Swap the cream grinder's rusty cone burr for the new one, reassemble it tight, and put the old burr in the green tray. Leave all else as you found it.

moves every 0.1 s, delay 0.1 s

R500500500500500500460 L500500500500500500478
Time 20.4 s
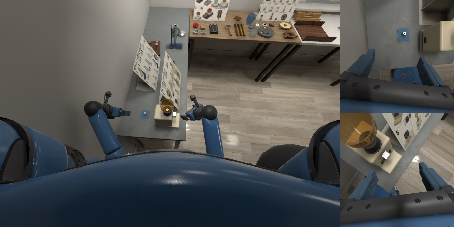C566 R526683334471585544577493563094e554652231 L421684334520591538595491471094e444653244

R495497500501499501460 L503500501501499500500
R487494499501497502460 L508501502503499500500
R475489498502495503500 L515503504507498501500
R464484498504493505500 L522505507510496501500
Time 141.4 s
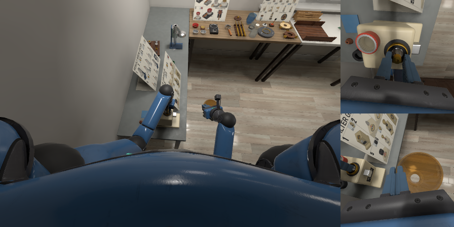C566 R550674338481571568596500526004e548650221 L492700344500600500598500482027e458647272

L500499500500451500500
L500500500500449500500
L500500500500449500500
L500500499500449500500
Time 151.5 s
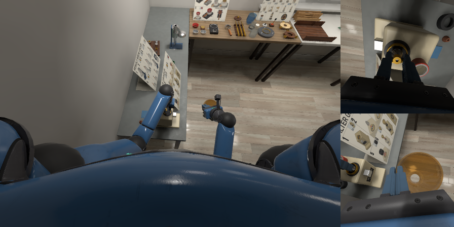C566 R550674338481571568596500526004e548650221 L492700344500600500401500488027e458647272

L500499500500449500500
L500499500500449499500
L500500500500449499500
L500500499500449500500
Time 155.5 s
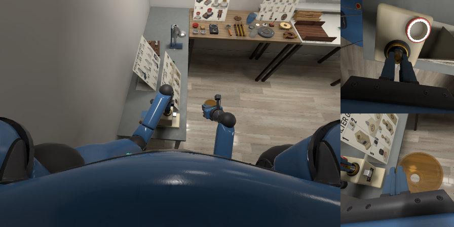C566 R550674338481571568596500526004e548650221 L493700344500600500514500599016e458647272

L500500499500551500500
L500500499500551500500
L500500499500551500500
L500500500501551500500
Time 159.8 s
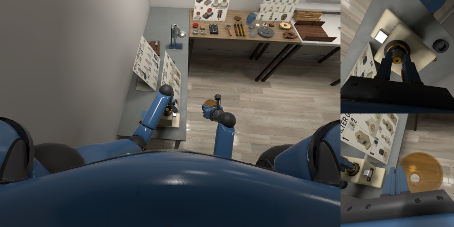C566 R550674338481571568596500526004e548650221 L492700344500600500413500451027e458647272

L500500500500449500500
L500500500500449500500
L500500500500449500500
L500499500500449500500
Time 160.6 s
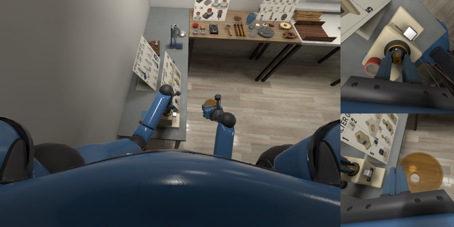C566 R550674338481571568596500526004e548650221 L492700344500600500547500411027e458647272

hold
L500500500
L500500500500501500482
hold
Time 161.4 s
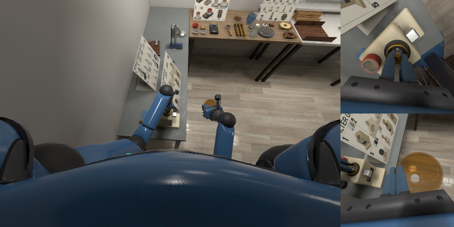C566 R550674338481571568596500526004e548650221 L492700344500600500554500416016e458648272

L500500500500511500500
L500500500500532500500
L500500500500547500500
L500500500500551500500
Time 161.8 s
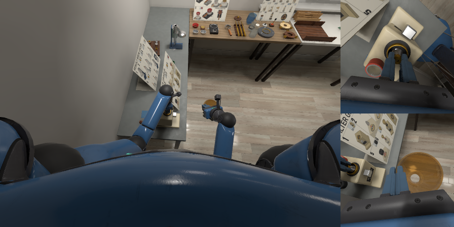C566 R550674338481571568596500526004e548650221 L492700344500600500524500403016e458648272

L500500499500552500500
L500500499500552500500
L500500499500551500500
L500500499500551500500
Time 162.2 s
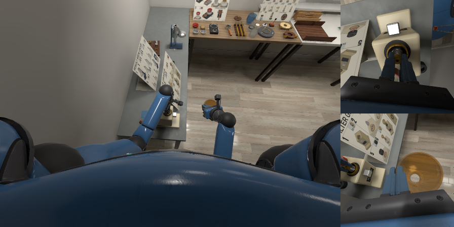C566 R550674338481571568596500526004e548650221 L492700344500600500448500414016e457648272

L500500499500552501500
L500500499500552501500
L500500499500552500500
L500500499500551500500
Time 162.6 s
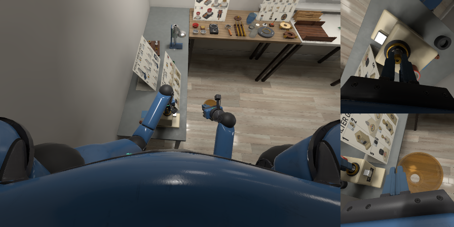C566 R550674338481571568596500526004e548650221 L492700344500600500403500477016e458647272

L500500499500551500500
L500500499500551500500
L500500499500552500500
L499500499500552500500
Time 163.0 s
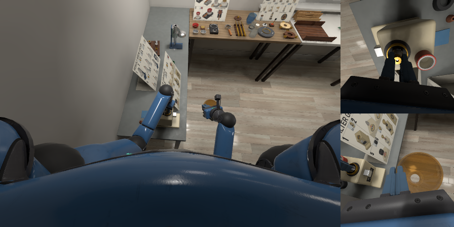C566 R550674338481571568596500526004e548650221 L492700344500600500415500553016e458647272

L499500499500551501500
L499500499500552501500
L499500499500541500500
L500500499500520500500
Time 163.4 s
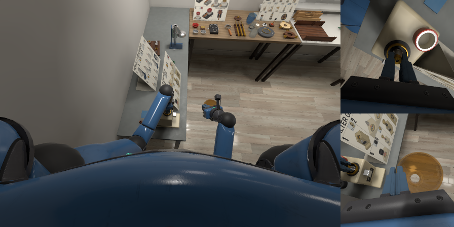C566 R550674338481571568596500526004e548650221 L492700344500600500474500597016e458647272

hold
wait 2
L500500499500501500511
hold
hold
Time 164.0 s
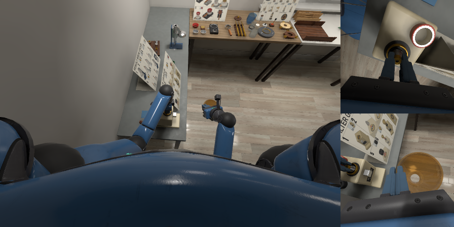C566 R550674338481571568596500526004e548650221 L492700344500600500484500599016e458647272

hold
hold
hold
hold
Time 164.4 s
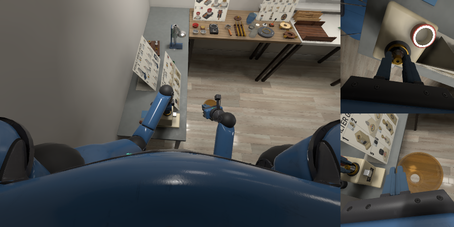C566 R550674338481571568596500526004e548650221 L492700343500600500484500599027e458648272

hold
L500499501500479500500
L500498501500457500500
L500498500500450500500
L500498499500450500500
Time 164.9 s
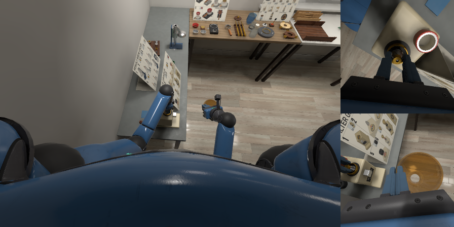C566 R550674338481571568596500526004e548650221 L492700344500600500446500584027e458647272

L500498499500451500500
L500498500500450500500
L500498500500450500500
L500498500500450499500
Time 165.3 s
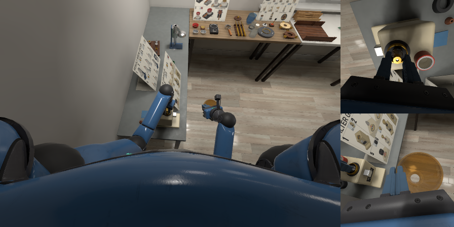C566 R550674338481571568596500526004e548650221 L492699344500600500405500532027e458647272

L500498500500450499500
L500498500500450500500
L500498500500450500500
L500498500500450500500
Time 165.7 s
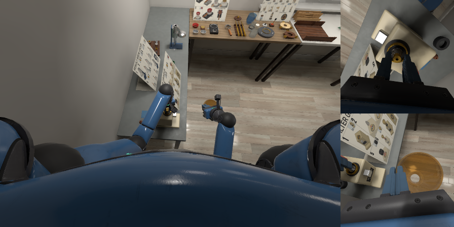C566 R550674338481571568596500526004e548650221 L492698344500600500414500449027e458647272

L500498500500450500500
L500498500500450500500
L500498500500450500500
L500498500500454500500
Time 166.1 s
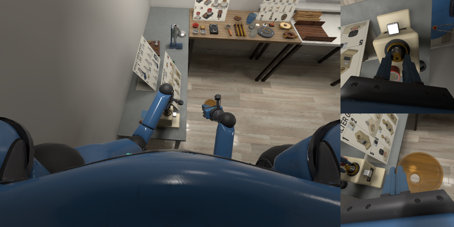C566 R550674338481571568596500526004e548650221 L492698344500600500474500403027e458647272

L500499499500472500500
L500500499500490500500
hold
hold
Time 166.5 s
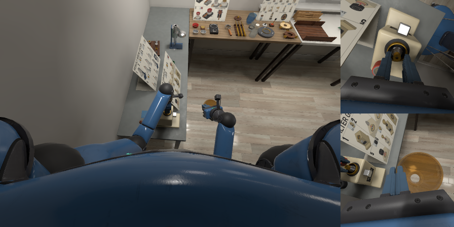C566 R550674338481571568596500526004e548650221 L492697344500600500509500400027e458647272

L500496500501499499533
L500492501502497497500
L499492501503494494500
L499493502504491492500
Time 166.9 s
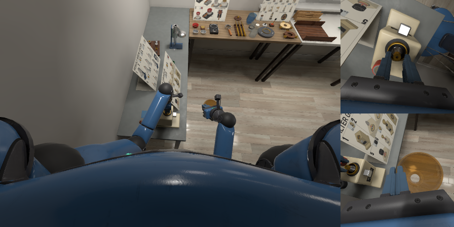C566 R550674338481571568596500526004e548650221 L492696344502600501511501401034e457648271

L498494503505488491500
L496495504506487490500
L495496504506487490500
L495496504506487490500
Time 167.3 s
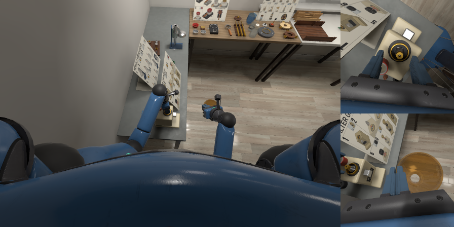C566 R550674338481571568596500526004e548650221 L491693345516598512531506405060e452650265

L494497504506487490500
L493498504506487491500
L493498505506486491500
L493498505506486491500
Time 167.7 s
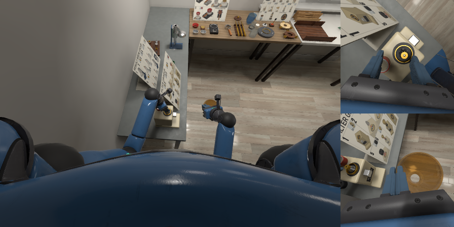C566 R550674338481571568596500526004e548650221 L489691347526593525551509414060e448652257

L492498505506487491500
L492498505507487491500
L492498505507487491500
L491498506507486491500
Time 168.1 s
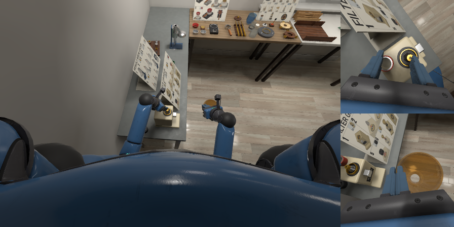C566 R550674338481571568596500526004e548650221 L486691349532587538567508426060e446653251

L490499506507486491500
L491499505506487491500
L491499505506488492500
L491499505506489493500
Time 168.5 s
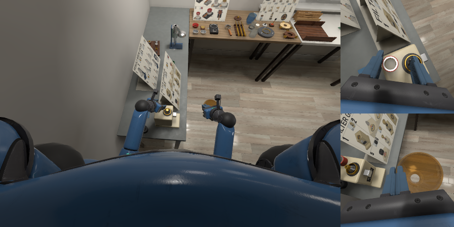C566 R550674338481571568596500526004e548650221 L481690352534578553581504442060e444653243

L493500503505491495500
L496499502503494497500
hold
hold
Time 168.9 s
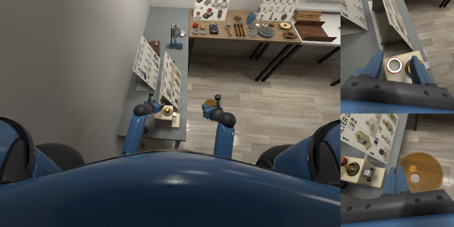C566 R550674338481571568596500526004e548650221 L478690354532571563589501454060e443653239

hold
L500507500500500499500
L499513500
L499516500
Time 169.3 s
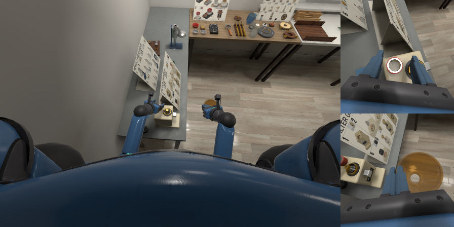C566 R550674338481571568596500526004e548650221 L478692354533571563589500454060e443653239

L500518500
L500516500
L500513500
L500507499
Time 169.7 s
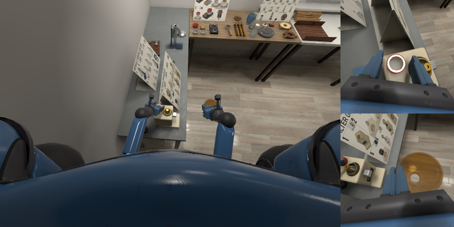C566 R550674338481571568596500526004e548650221 L478699354533571563589500454060e443653239

L500502499
hold
L500500500500500500477
hold
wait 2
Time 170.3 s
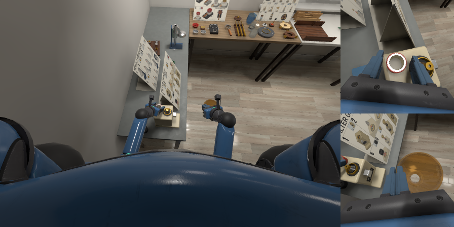C566 R550674338481571568596500526004e548650221 L478701354533571563589500454060e443653239

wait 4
L500499500500500500493
hold
hold
hold
L500492499
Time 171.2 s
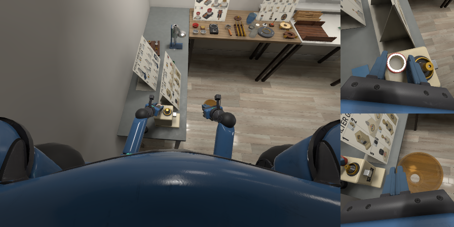C566 R550674338481571568596500526004e548650221 L478701354533571563589500454044e443653239

L502484499
L509479495500502500500
L518477490500505500500
L527483486500508500500
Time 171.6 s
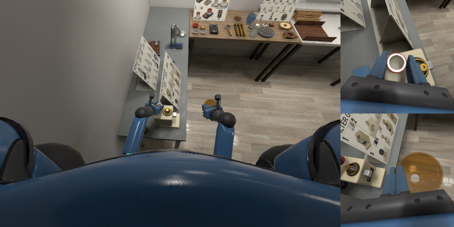C566 R550674338481571568596500526004e548650221 L481694352534571562588500452044e443653238

L531491485500509500500
L526496487500507500500
L517499491500505500500
L508500496
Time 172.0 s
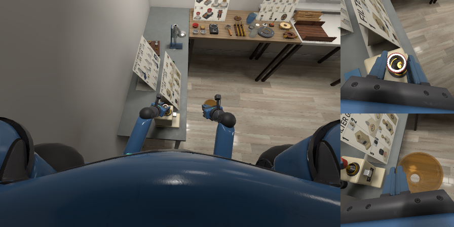C566 R550674338481571568596500526004e548650221 L493690346540571558582500443044e441653237

L502500499500501499500
hold
hold
L500504499
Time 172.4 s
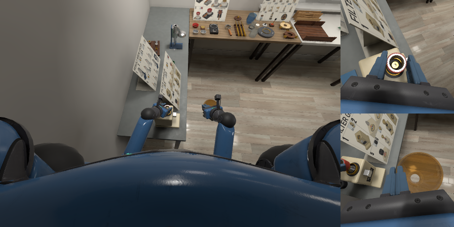C566 R550674338481571568596500526004e548650221 L494690346542571557581500441044e442653237

L500508499
L500510500
L499512500
L499514500
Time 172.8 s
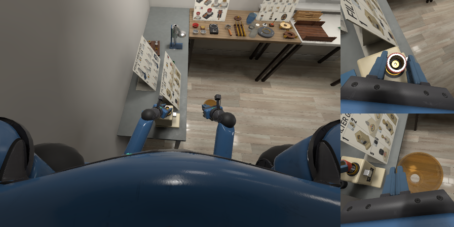C566 R550674338481571568596500526004e548650221 L494693346542571557581500441044e441653237

L500514499
L500512499
L500510500
L500506500
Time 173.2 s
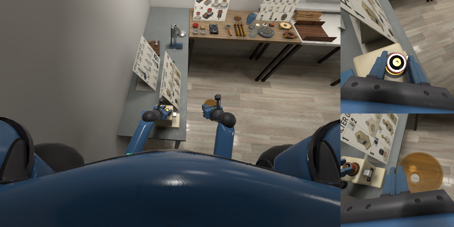C566 R550674338481571568596500526004e548650221 L494700346542571557581500441044e442653237

hold
hold
L500500500500500500516
hold
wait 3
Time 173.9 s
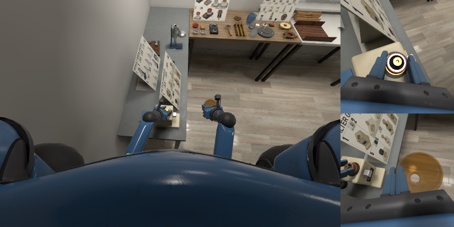C566 R550674338481571568596500526004e548650221 L494701346542571557581500441044e442653238

hold
hold
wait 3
L500492499
L500484499500500501512
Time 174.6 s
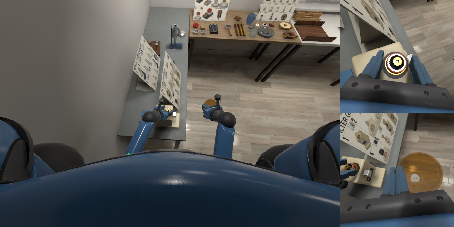C566 R550674338481571568596500526004e548650221 L494701346542571557581500441060e442653237

L499479499499500501500
L498479498498500502500
L492485491495500504500
L485495483492499506500
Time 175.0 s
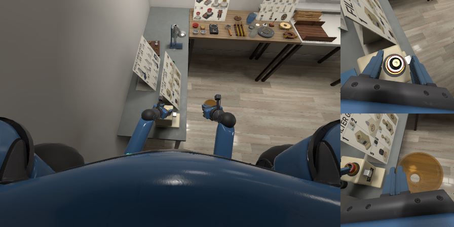C566 R550674338481571568596500526004e548650221 L493693345540572556581500442060e441653237

L476508474490498508500
L469519467488497508500
L464525467487496508500
L461528471488494508500
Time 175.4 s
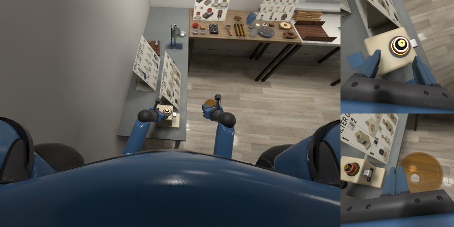C566 R550674338481571568596500526004e548650221 L483695334531584546583501444072e440652232

L459528479488491508500
L458527486488489507500
L458526494488488506500
L459526499488487506500
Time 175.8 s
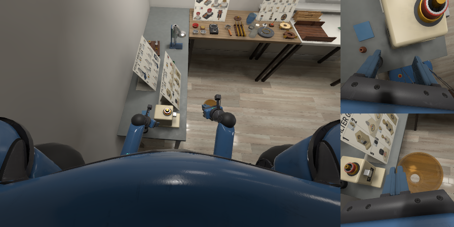C566 R550674338481571568596500526004e548650222 L463709324514594530590500456072e442651228

L463530500487488506500
L468536500487490505500
L476541500487492504500
L484541498488495504500
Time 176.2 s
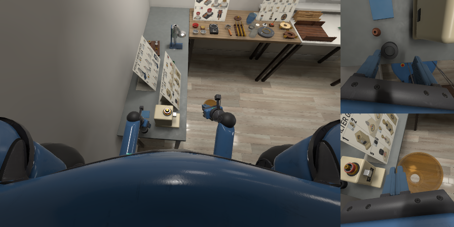C566 R550674338481571568596500526004e548650221 L448724323504599513596500472072e444653239

L492531498491498503500
L497519499494500502500
L499509500
hold
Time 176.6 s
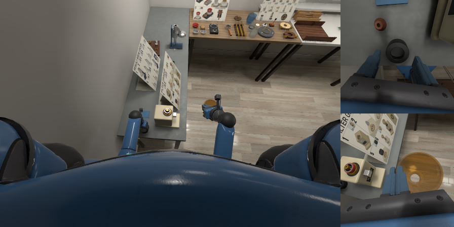C566 R550674338481571568596500526004e548650221 L445736323500600500597500475072e444653247

hold
hold
L501506500
L501513500
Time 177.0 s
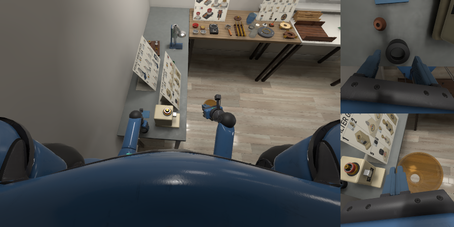C566 R550674338481571568596500526004e548650222 L445736323500600500597500475072e444653247

L500517500
L500519500
L500517500
L500513500
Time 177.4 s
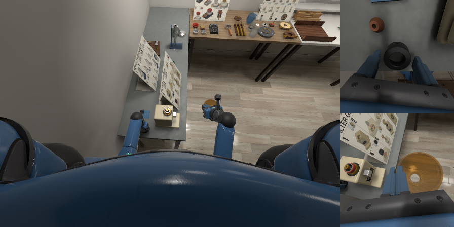C566 R550674338481571568596500526004e548650221 L445743323500600500597500475072e444653249

L500507500
hold
hold
L500500499500500500476
hold
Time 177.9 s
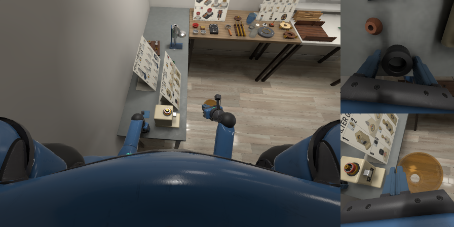C566 R550674338481571568596500526004e548650221 L445747323500600500597500475072e444653251

hold
hold
hold
hold
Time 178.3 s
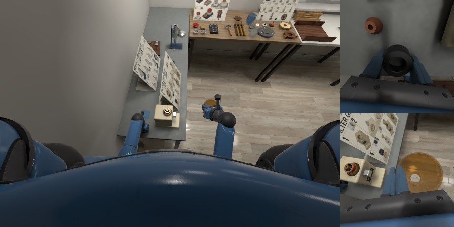C566 R550674338481571568596500526004e548650221 L445747323500600500597500475058e444653251

L500490500
L500479500
L501466500
L503455501
